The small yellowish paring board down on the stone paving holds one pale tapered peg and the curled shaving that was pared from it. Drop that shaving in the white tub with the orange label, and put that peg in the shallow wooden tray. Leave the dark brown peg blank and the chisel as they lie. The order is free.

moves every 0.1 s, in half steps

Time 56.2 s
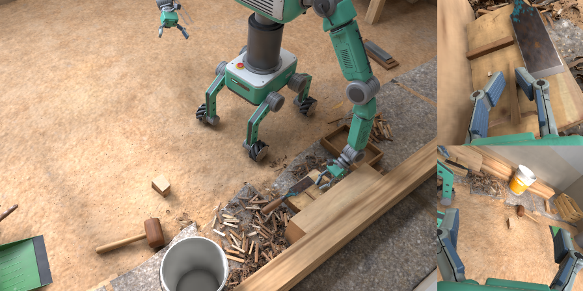C551 R444771631526531408413467464116e416679716 L613875489434564461449500586018e637758526

L500502502
hold
L500502502500500500491
L500502502500500500491
L500502502502500500491
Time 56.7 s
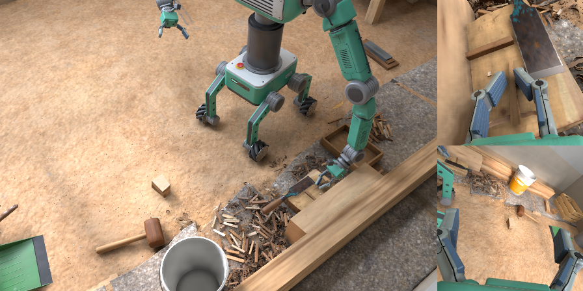C551 R444771631526531408413467464116e416679716 L613875489434564461449500586009e637758526

L500502500502500500494
hold
hold
L500502500500500498497
L500502500500500498505
hold
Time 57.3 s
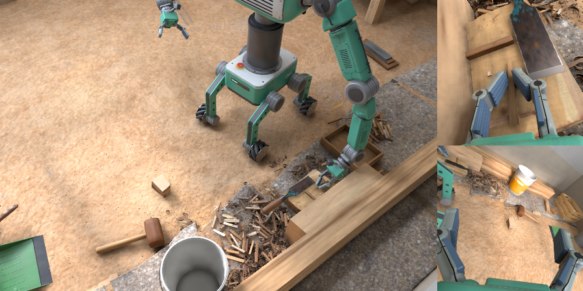C551 R444771631526531408413467464116e416679716 L613875489434565461449500586008e637758526

hold
L500500500
L500486500
L500470502
L500452504e550446472
